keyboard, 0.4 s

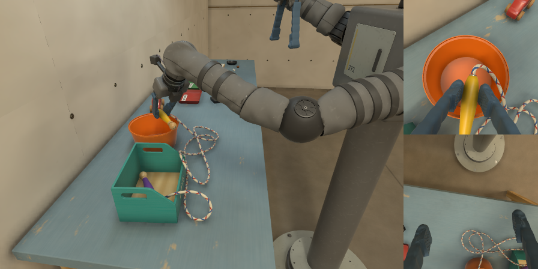R 263 153 848, 0 100 0, 17 0 -99, 124. L -145 361 767, -36 82 45, 82 4 57, 23. Camera 513, -1 51 86, 100 2 0

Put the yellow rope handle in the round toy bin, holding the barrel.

L> a39 f3 w37 i1 q7 j1 x23
